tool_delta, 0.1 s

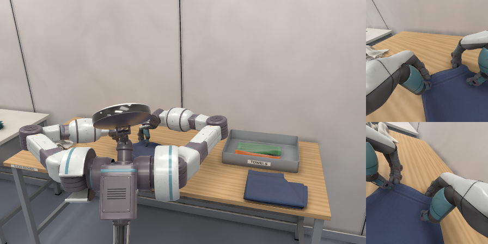R -284 977 1933, -14 99 -8, -54 -1 84, 52, tips 22 23 152, 30 94 154, 6 97 154. L -400 970 1867, 30 93 20, 54 1 -84, 5, tips 22 -47 151, 29 -71 154, 6 -74 154. Base. Camera 1799, -1 40 92, 100 2 0

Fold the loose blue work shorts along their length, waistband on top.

R499498505499500500481t500513499i500492500m500493500 L500499501500500500496t501498499i500502499m500500500 B500500500
